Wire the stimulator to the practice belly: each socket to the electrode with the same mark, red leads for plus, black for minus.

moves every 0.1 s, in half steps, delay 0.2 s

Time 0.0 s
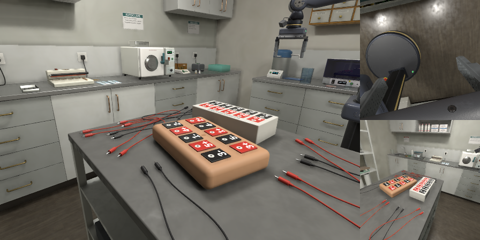C520 R633512516501600499428501569110e710429489

hold
B504499499
B515497495
R498500498 B529494490
B541491486
B550489483
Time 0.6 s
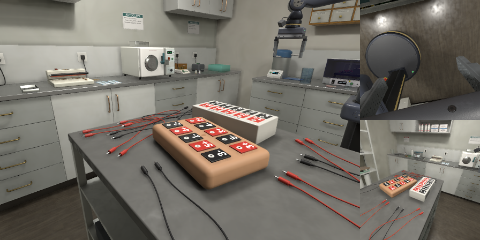C520 R629512514500600499429501570110e705429486

B555488481
B557488481
B555488482
B549489483
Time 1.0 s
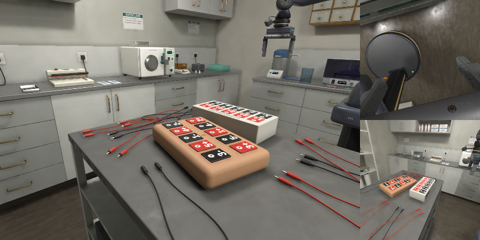C520 R610512506501600499433501574110e684429475

B539491486
B527494491
B513497495
hold
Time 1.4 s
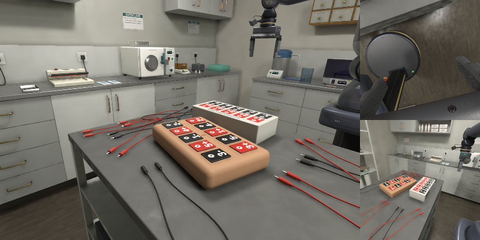C520 R595513502501600499436501577110e668429467

hold
hold
hold
hold
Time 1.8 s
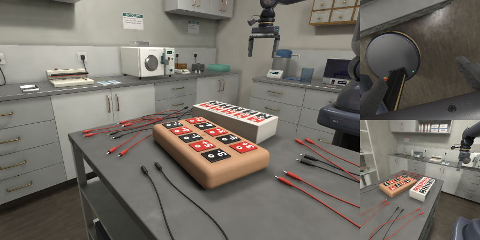C520 R595512502501600499436501577110e668429467

hold
R498500478506490500460
R494498451514482499460
R490498425516480499460
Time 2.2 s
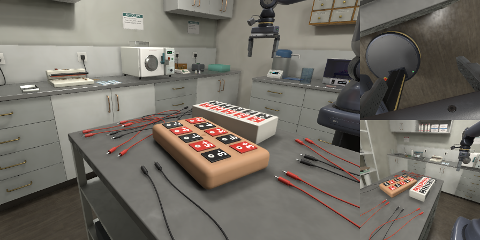C520 R594513500501600501434500575109e668429466

R488498409516478499460
R486498401516478501460
R486498401514478501460
R486498403514480499460
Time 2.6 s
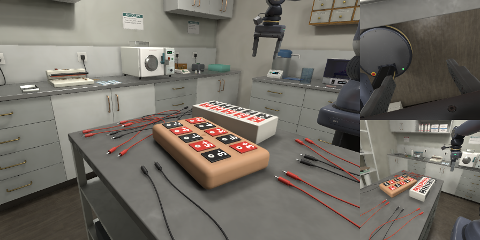C520 R592512481499599514423491563073e672428460

R486498401514480499466
R486500401514478499500
R486498403514478499500
R486498403514478501500
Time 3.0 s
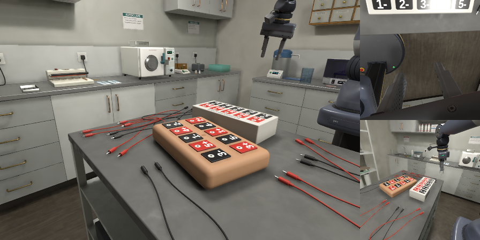C520 R589512460497597525414485548037e670428456

R486498403514480501500
R488498401514480499500
R486500401514478499500
R486500401514478499500
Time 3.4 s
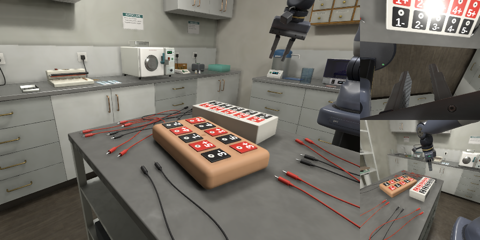C520 R586511438492593536407480531030e665429449

R486498403514480499500
R488498405514480501500
R488498403514478501500
R486498403514478499500
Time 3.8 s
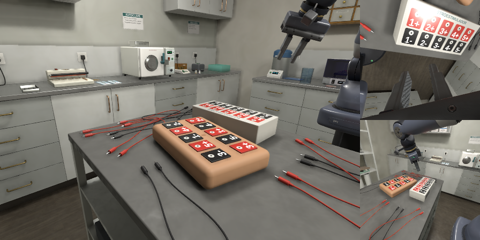C520 R583511416485588545403477513030e657434437

R486498403514478499500
R486498401514478499500
R486498401516480501500
R486498403516478501500
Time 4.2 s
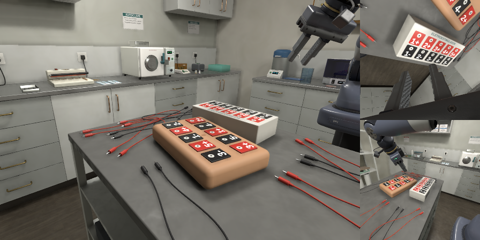C520 R580511393478583551403478494030e651441422

R488500403514478499500
R488502405514480499500
R488510405516478501500
R487526411516478501500
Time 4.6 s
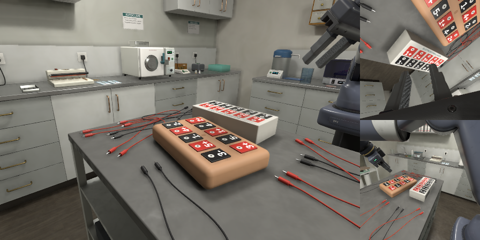C520 R577511371469576557405480476030e646455405

R489546421514478501500
R491568439514478501500
R493582459516478501500
R496592478516478499500
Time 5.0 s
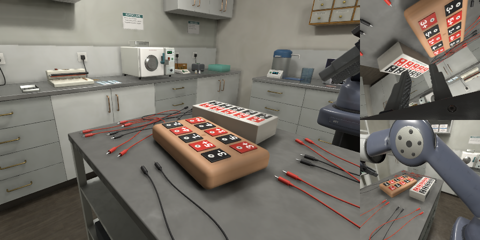C520 R574521353459569559411483459030e643473390

R497596492514478499500
R498598498514478501500
R498598500514478501500
R498598500514480499500
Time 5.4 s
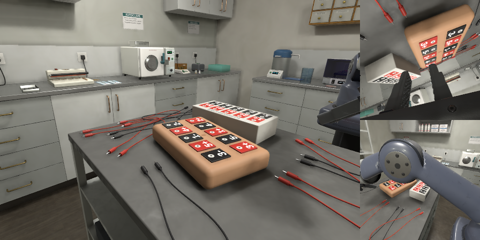C520 R574543350449562560419489443030e644481386

R498592500514480499500
R500578500516478499500
R502558500514478499500
R500530502508488501500
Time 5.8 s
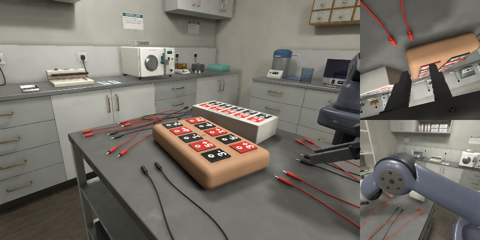C520 R573563350440555558429497429030e644490382

R500506502502496500500
R500498502
hold
hold
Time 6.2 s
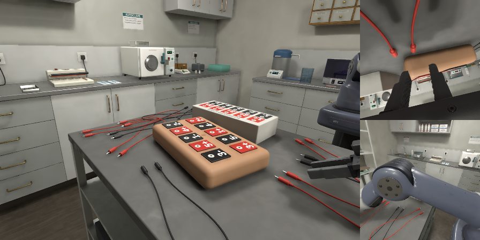C520 R573567349437553556433500425030e645492381

hold
R500498504
R501496506
hold
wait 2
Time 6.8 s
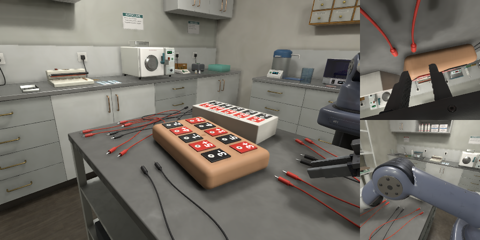C520 R574567350437553556433500425030e645491381

R482508523500506500500
R464518541500514500500
R462528543500516500500
R475534534500514500500
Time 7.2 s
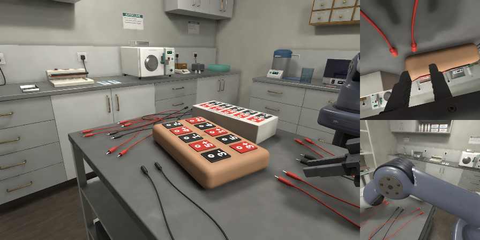C520 R570569354440553560430500429030e642493382

R484544523
R489550515
R495538508
R500520502
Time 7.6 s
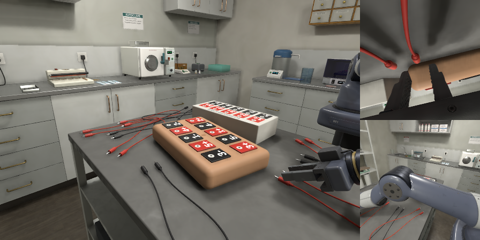C520 R565578359444553563425500434030e637502383

hold
R502504502
R502504502498500500470
hold
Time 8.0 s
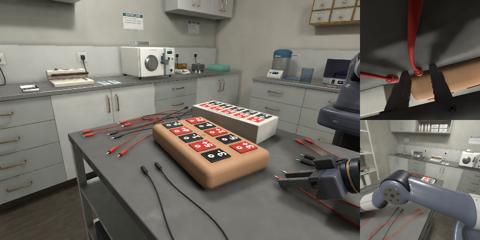C520 R565581359444553563425500433030e637504382

hold
hold
hold
hold
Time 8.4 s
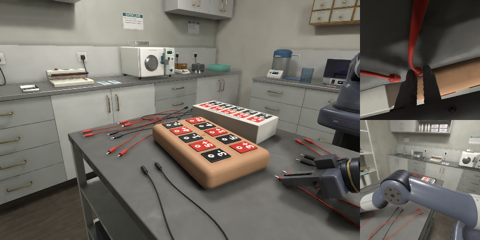C520 R566581359444553564425500434011e637504382

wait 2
R498490502
R498472502496500498500
R498452504487504493500
R500440504473506486500
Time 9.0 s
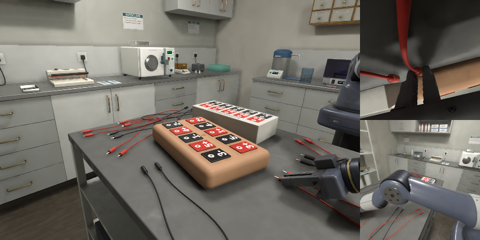C520 R565579359444553563425500434010e637501383

R500438506467508483500
R500438506465510481500
R500440506467508481500
R500440506467508481500
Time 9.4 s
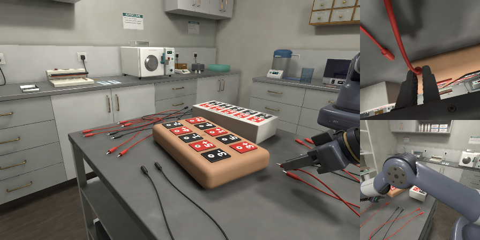C520 R565567360453570554422495438010e636483390

R497440508467508481500
R493440509467508481500
R487442513467508481500
R481446516465508481500
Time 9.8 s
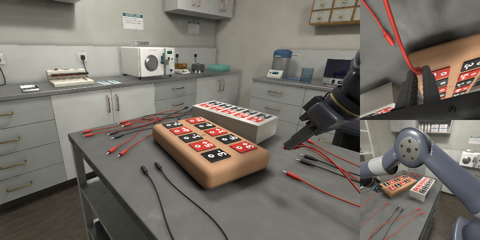C520 R564554360467587536417492445010e635469400

R472452522465508483500
R466460525467508483500
R457472529467508481500
R453486532467508481500
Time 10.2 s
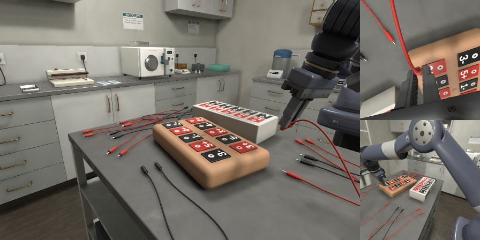C520 R559543364482597514412490453010e631462411

R449496536467508483500
R449504536467508483500
R451512534467508483500
R455522530467510481500
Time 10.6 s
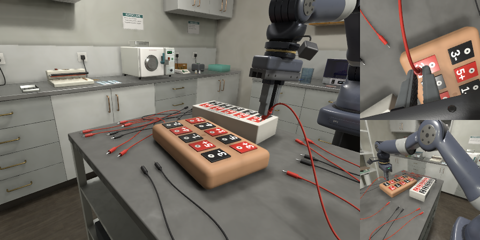C520 R548541371495599490408492461010e621466421

R466536523467510481500
R477548516465508483500
R489544507465508483500
R500536502469508483500
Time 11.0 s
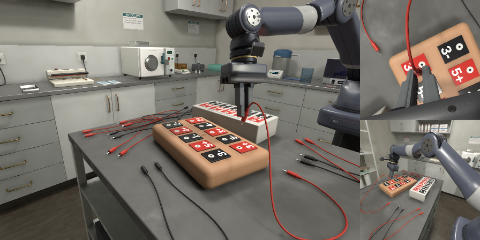C520 R539547376508594466405496469010e611475429

R502520500481504490500
R502506500
hold
hold
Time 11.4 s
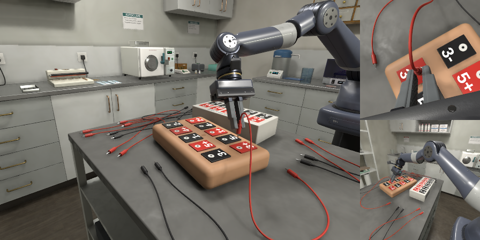C520 R538554376514585449404500473010e607479432

hold
hold
R504498500
R506498499
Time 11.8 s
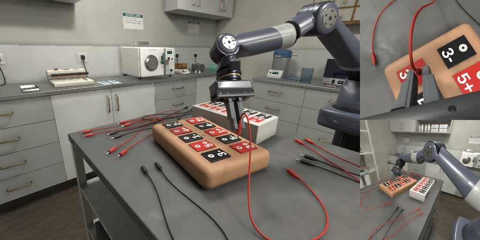C520 R539554376514585449404500473010e607479432

hold
hold
hold
R504518500
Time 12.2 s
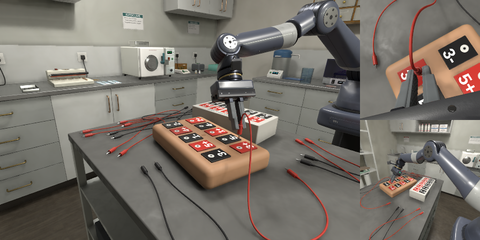C520 R539554376514585449404500473010e608478432

R508534497
R508530497
R504514500
R502508502
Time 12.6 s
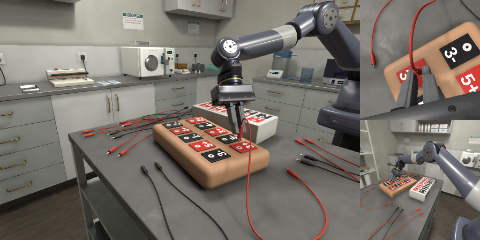C520 R540559376514585449404500473010e607480431

R502508502
R502510502
R502512500
hold
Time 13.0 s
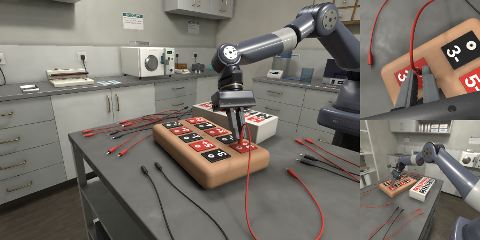C520 R540561376514585449404500473010e607481431

hold
hold
R502514502
R500520502
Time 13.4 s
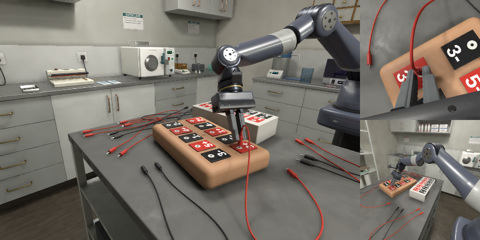C520 R540562376514585449404500473010e607481431

R500524500
R500530500
R502530500
hold
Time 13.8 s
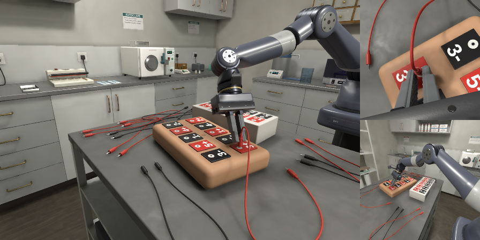C520 R540563376514584448404500473010e606483431

hold
hold
R502512500
R502502502
R502498502
